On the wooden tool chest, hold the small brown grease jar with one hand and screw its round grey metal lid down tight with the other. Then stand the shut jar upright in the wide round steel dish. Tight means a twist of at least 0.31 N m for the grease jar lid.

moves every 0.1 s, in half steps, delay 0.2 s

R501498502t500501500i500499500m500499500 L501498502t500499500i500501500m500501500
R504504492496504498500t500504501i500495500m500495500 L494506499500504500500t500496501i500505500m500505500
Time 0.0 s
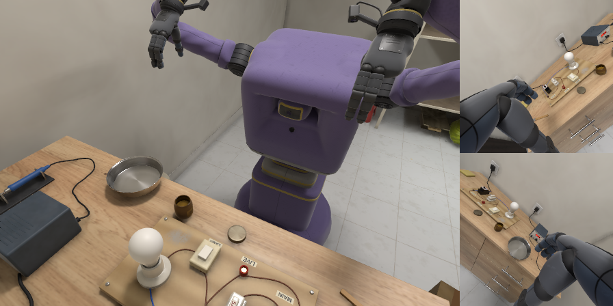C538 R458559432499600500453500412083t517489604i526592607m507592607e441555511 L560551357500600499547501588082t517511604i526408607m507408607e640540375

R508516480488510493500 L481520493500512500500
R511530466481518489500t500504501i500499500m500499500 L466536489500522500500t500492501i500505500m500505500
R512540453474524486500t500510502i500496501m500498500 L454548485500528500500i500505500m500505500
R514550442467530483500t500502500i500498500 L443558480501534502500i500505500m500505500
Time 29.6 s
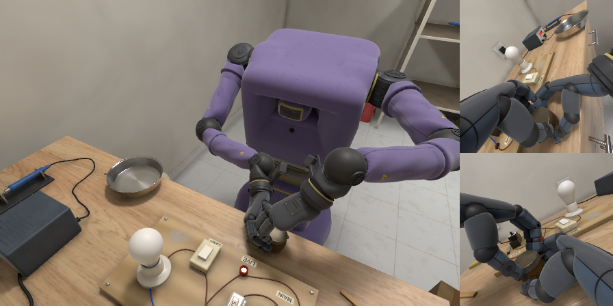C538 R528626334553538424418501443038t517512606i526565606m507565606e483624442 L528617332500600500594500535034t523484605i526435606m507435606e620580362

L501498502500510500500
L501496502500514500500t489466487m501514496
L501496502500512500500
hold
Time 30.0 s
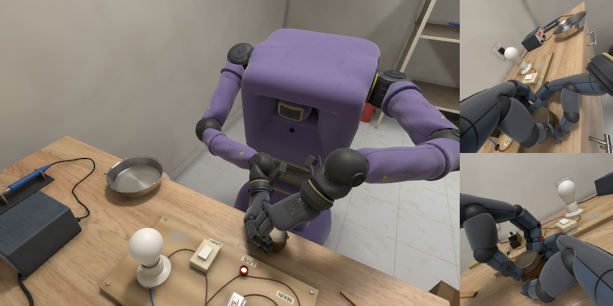C538 R528626334553538424418501443038t517512606i526565606m507565606e483624442 L528617332500600500595500531034t523485605i526435606m507435606e620581362

hold
R499498503t498531492i500480493m500489497 Lt492472491i500519493m501511497
Rt499511499i500493499m500496500 Lt495491498i500507498m500504499
Rt500499500i500501500m500501500 Lt500501500i500499500m500499500
Rt500497499i500504500m500504500 Lt500503500i500497500m500497500
Rt500496499i500506500m500506500 Lt499504500i500495500m500495500
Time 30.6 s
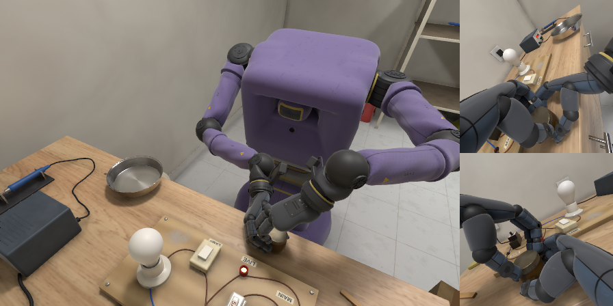C538 R528626334553538424418500443041t518509606i526566607m507566607e483624442 L528617332500600500596500529037t524487605i526434606m507434606e620581362

Rt499491499i500512500m500512500 Lt496512500i500488500m500488500
Rt499494500i500507500m500509500 Lt494510500i500491500
Rt499498500m500505500 Lt495505500i500496500m500496500
Rt500502501i500499500m500499500 L499494503t496500500
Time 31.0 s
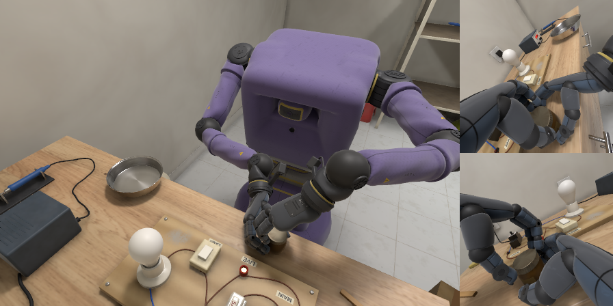C538 R528627334554538425418500442059t517502605i526576607m507576607e483624442 L528617332500600500596500528057t520496606i526423607m507423607e620581362

Rt500503500 L499476503
Ri500499500m500499500 L502456503
R499494503505500504500 L509438503499496498500t499499500
R501492502511500509500 L524432501499492498500
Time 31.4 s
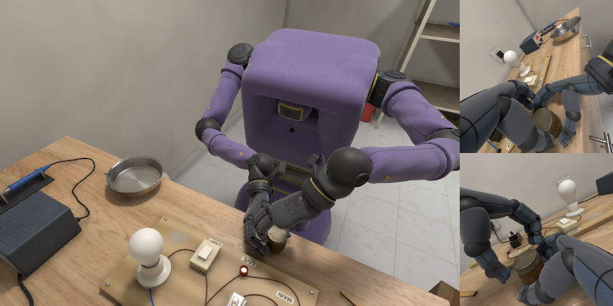C538 R528627334554538425419500442055t517505605i526575607m507575607e483624442 L528612332500600500596500528055t517495606i526425607m507425607e620579362

R502490503519500514500 L553438496500482500500e543468500
R502490503523500516500 L582454493500474500500e570474501
R502488503527500518500 L597464491500470500500e583482505
R501488502527500518500 L593470491500470500500
